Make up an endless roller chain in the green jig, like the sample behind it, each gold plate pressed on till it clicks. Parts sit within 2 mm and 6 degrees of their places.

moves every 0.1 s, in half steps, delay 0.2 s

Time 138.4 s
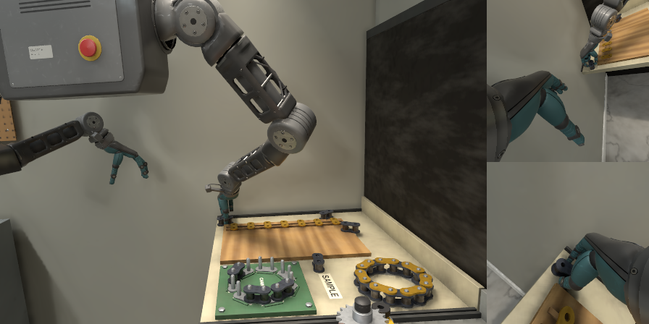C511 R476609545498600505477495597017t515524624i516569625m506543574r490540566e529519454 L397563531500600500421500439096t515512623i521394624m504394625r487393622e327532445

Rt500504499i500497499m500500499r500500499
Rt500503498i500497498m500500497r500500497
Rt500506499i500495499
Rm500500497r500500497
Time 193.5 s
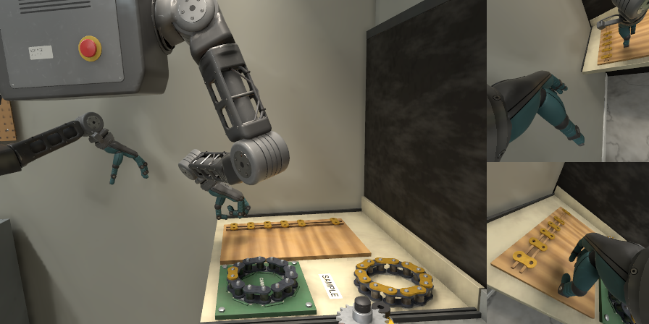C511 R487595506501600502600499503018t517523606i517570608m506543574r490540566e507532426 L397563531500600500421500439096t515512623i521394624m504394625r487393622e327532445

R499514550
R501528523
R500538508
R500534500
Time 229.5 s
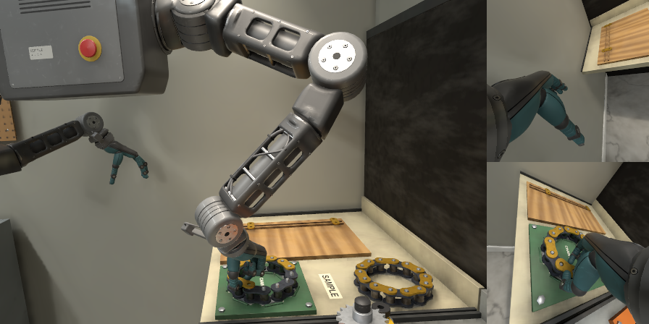C511 R496603420495600504557499582008t518530607i518563608m506545563r490542556e544489404 L397563531500600500421500439096t515512623i521394624m504394625r487393622e327532445

Rt500506497i501494497r500501499
R500502500t500502499i501498499r500501500
Rt500499500i500501500r500499500
Rt500496501i500503500r500499501
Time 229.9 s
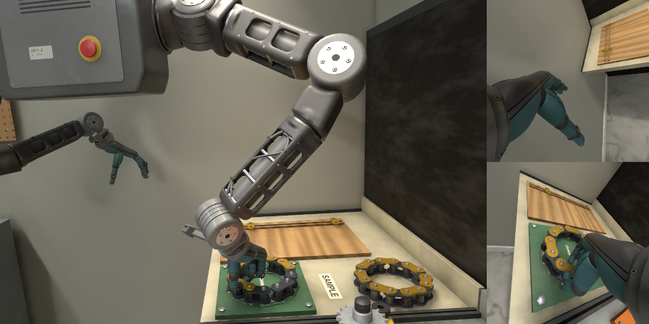C511 R496604420495600504557499582008t518530607i518563608m506545563r490543556e544490404 L397563531500600500421500439096t515512623i521394624m504394625r487393622e327532445

Rt500494501i499505500
Rt499494500i499507499m500499505r500499504
Rt499497499m500498507r500499505
Rm500499509r500498506
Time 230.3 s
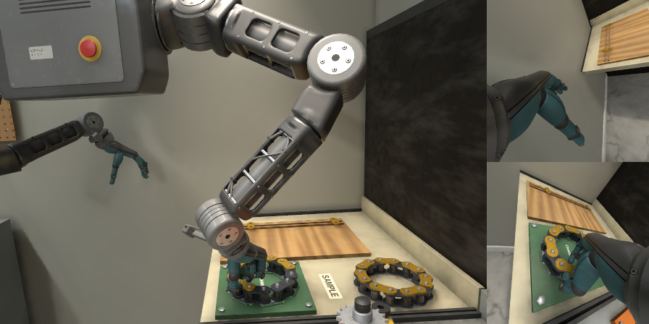C511 R496605420495600504557499582013t518527607i518566608m506545563r490542557e544490404 L397563531500600500421500439096t515512623i521394624m504394625r487393622e327532445

R500498500m500500506r500499505
R500490500i500499500m500501504r500500504
R499476502i500499500m500501502
R500462508500502500500
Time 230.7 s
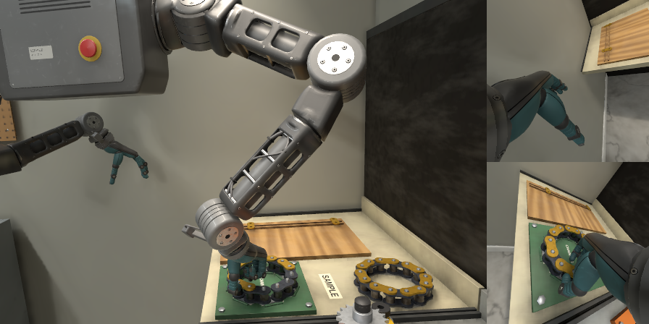C511 R496604420495600504557499582018t517524606i517571607m506543572r490540563e544490404 L397563531500600500421500439096t515512623i521394624m504394625r487393622e327532445

R500454519500506500500m500500501r500500501
R502464542500510500500
R505482566501516498500
R505496594499524497500
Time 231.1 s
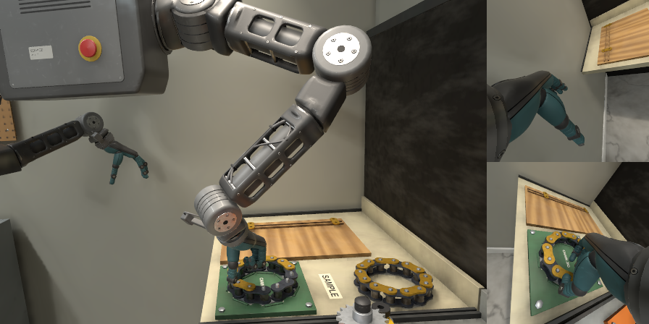C511 R496597422495600504559500581018t517524606i517570607m506544574r490541566e547485406 L397563531500600500421500439096t515512623i521394624m504394625r487393622e327532445

R505500612499530497500
R505500621499530497500
R505500619500530500500e488542519
R507500619500532500500e483550522
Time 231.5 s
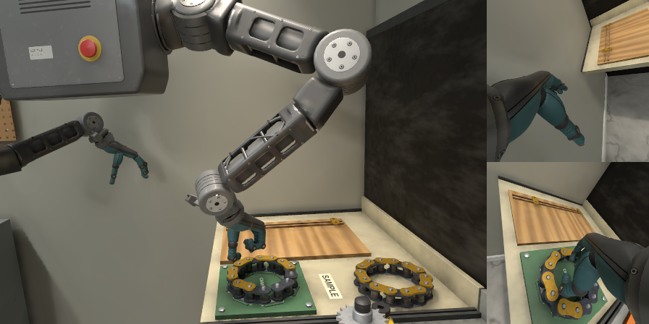C511 R497595440497600504572499570018t517524606i517570607m506544574r490541566e548487409 L397563531500600500421500439096t515512623i521394624m504394625r487393622e327532445

R506500621499532497500e475558521
R505500621499530497500
R505500621498530499500
R506500621498532499500
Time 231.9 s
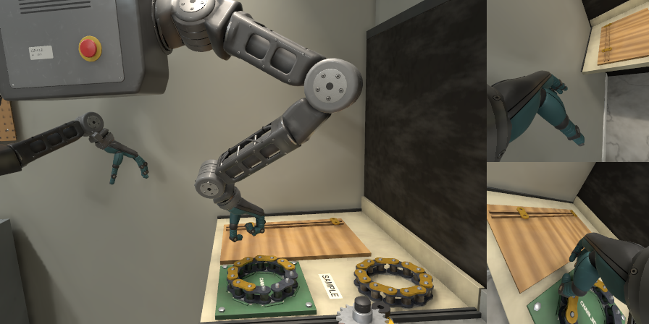C511 R498595466499600504586499551018t517524606i517570607m506544574r490541566e544498413 L397562531500600500421500439096t515512623i521394624m504394625r487393622e327532445

R506500621498532499500e449578551
R506500621499530497500e446574565
R506500621501530498500e442566574
R505500612500530500500e440556578
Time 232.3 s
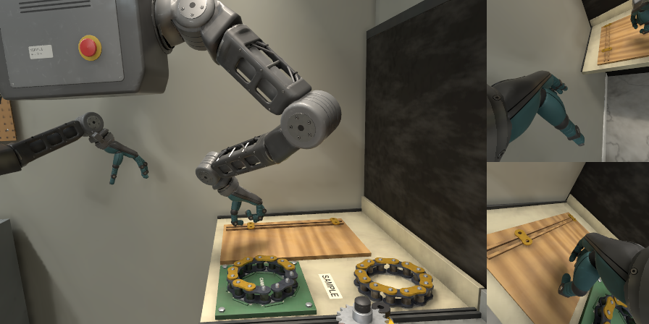C511 R499595493500600503595500530018t517524606i517570607m506544574r490541566e534514421 L397563531500600500421500439096t515512623i521394624m504394625r487393622e327532445

R505502600498526499500e447544578
R505506577498520499500
R504512554500514500500
R502526526
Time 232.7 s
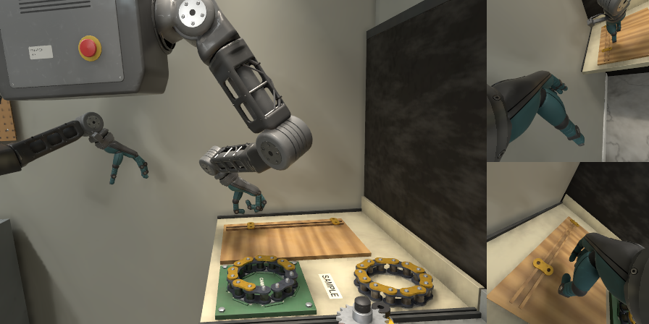C511 R500595517501600502600499509018t517524606i517570607m506544574r490541566e521526437 L397563531500600500421500439096t515512623i521394624m504394625r487393622e327532445

R501538509
R500534500501500498500
R500522500
R500510500
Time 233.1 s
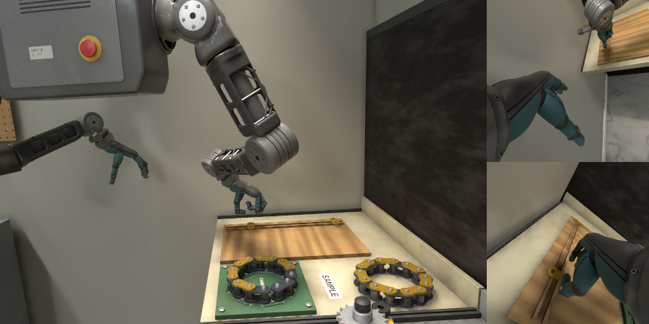C511 R501600524501600501600499503018t517524606i517570607m506544574r490541566e516530444 L397563531500600500421500439096t515512623i521394624m504394625r487393622e327532445

R500504500
hold
hold
hold
